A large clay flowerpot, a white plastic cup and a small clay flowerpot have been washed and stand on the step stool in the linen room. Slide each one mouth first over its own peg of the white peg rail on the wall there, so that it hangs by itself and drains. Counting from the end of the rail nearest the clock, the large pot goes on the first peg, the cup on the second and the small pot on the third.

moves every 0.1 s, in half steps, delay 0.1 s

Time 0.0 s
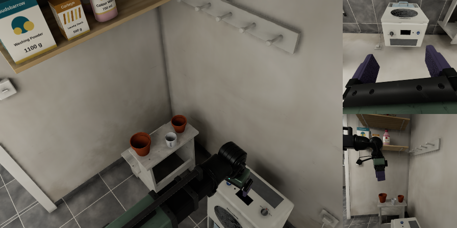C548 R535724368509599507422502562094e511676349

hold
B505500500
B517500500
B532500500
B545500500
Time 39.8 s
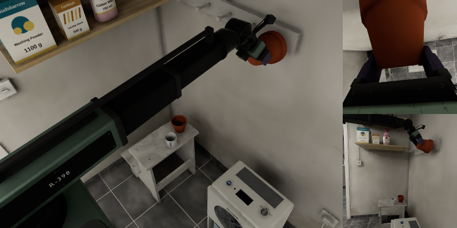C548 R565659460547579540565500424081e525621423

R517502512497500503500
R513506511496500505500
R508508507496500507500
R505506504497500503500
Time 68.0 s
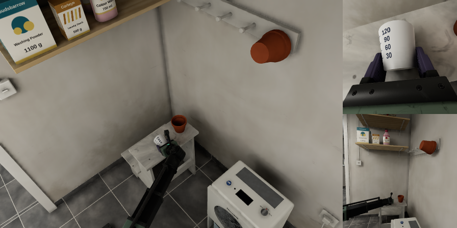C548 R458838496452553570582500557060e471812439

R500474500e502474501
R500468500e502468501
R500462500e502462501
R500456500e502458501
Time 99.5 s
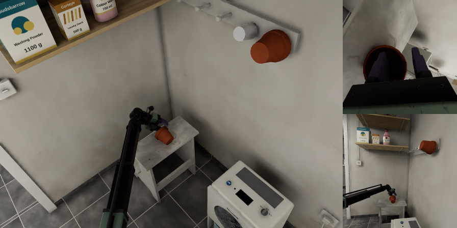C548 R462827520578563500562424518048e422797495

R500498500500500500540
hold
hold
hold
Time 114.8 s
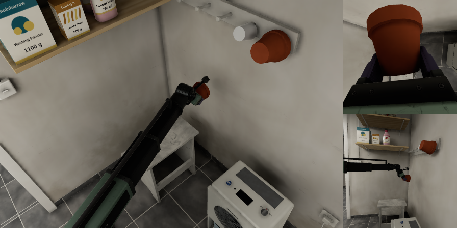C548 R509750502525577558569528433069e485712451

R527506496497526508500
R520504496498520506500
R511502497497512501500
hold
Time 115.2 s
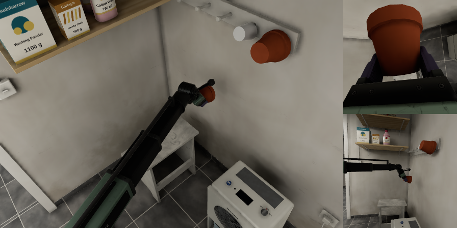C548 R514751501531580552556529423069e487712453

hold
hold
R500494500
R500488500
R500482500e498484499
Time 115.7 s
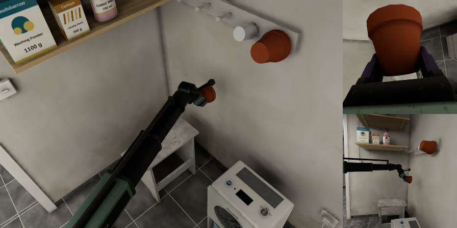C548 R514751501531580552556529423069e487712453

R500476500e498478499
R500468500e498470499
R498462499e499464497
R498456499e499460497
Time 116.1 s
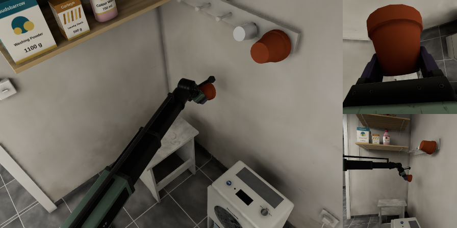C548 R514746501531580552556529423069e487707454

R500452500e499458497
R500446500e497456495
R500442500e496458492
R500442500e497458495
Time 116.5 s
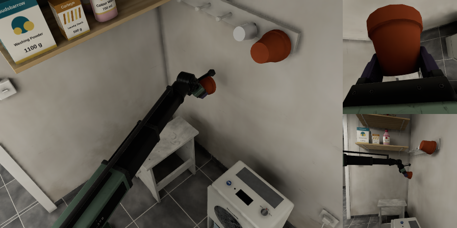C548 R514734501531579553557529423069e486695453

R500448500e499458497
R500446500e499458497
R500446500e499458497
R501448498e499458497
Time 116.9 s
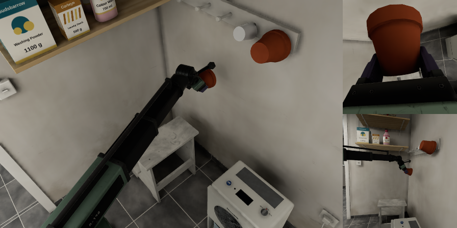C548 R514724501532578554557530423069e486685453

R501448498e499458497
R500448500e499458497
R500446500e498458499
R500446500e499458497
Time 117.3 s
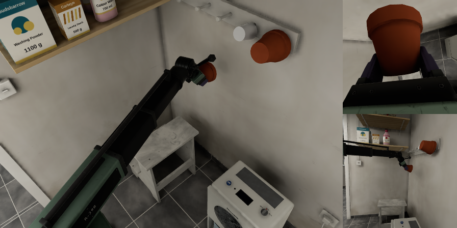C548 R514714501532578553557530423069e486675453

R498446499e499458497
R498446499e499458497
R500448500e500458500
R500448500e500458500
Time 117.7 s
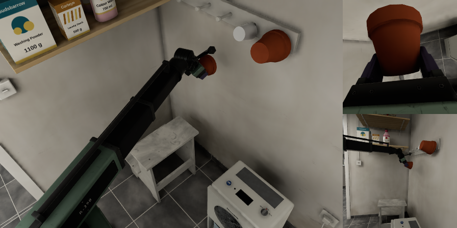C548 R514704501532578554557530423069e486665453

R500448500e499458497
R500446500497500501500e499458497
R500448500e499458497
R500448500e501458498
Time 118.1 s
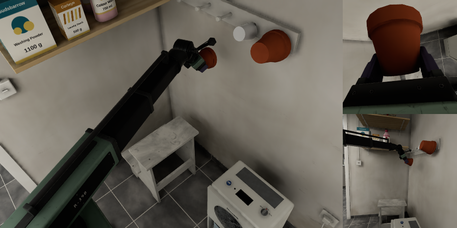C548 R514695501532578554557530423069e486657453

R500446500e499458497
R501448498e499458497
R501446498e499458497
R500450500e500458500
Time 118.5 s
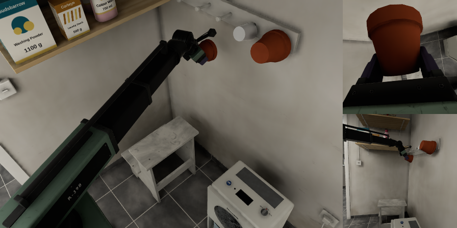C548 R514684501532578554557530423069e486645453

R500446500e498458499
R500448500e498458499
R498448499e498458499
R498448499e498458499
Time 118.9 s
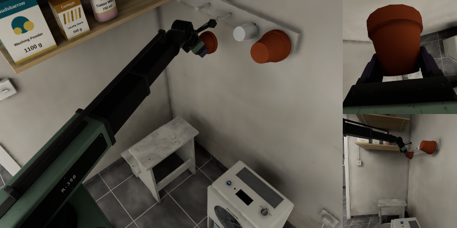C548 R514675501532578554557530423069e486637453

R500448500e501458498
R500450500e500458500
R500454500e501458503
R500462500e503458503
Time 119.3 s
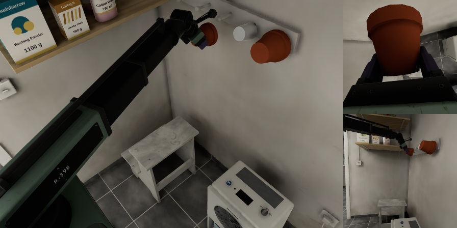C548 R514664501532579553557530423069e486625453

R500470500e501470503
R500480500e502482501
R500490500e500490500
hold
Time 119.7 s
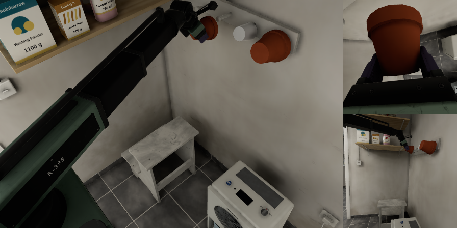C548 R514658501531579552556529423069e487620453

hold
R504500501
R518498514
R537498529
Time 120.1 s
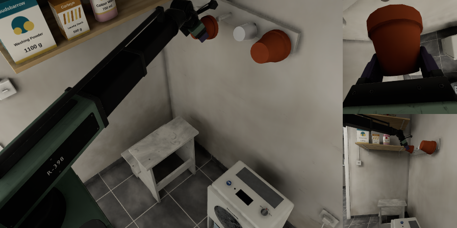C548 R515658502531579553556529423069e488620455

R548500539
R553498543
R548498539
R540500532
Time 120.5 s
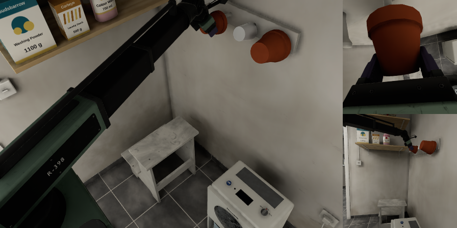C548 R526658511531580552556529423069e499619464

R530502523500500500500
R522502518497500501500
R516504514495500503500
R514508509492500506500
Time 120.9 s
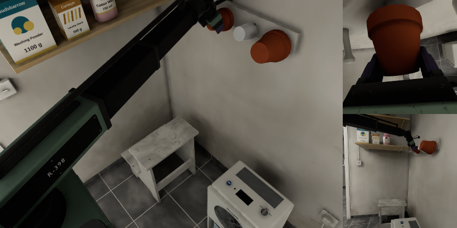C548 R531659515530580551556528422069e503620468

R511512506489500507500
R506512502487500506500
R502508501491500503500
hold
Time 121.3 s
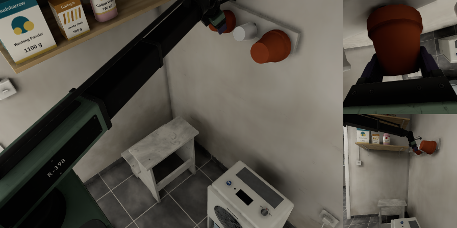C548 R533661516527586544555524420069e508620474

R501502503499500502500
hold
hold
R499504502497500501524
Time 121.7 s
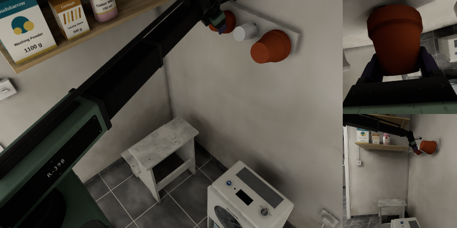C548 R533661516526586544555524420069e508620474

hold
R501502503499500502500
hold
hold
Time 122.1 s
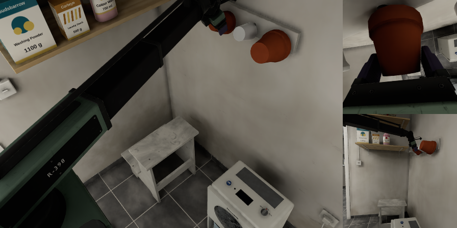C548 R534662517526586544555524420093e508620474

hold
hold
hold
R478500482
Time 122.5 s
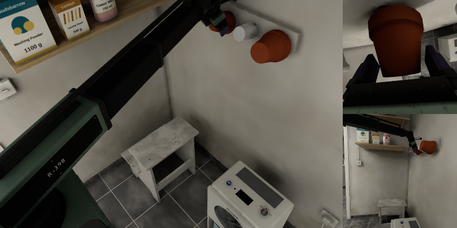C548 R534662517526586544555524420093e508620474

R454500462
R437498448
R430500443
R429500441
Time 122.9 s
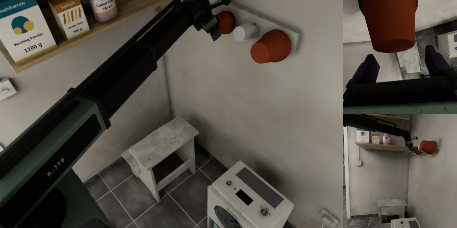C548 R521662506526586544555524420093e496620463

R431500441
R438500450
R452500461
R475500479
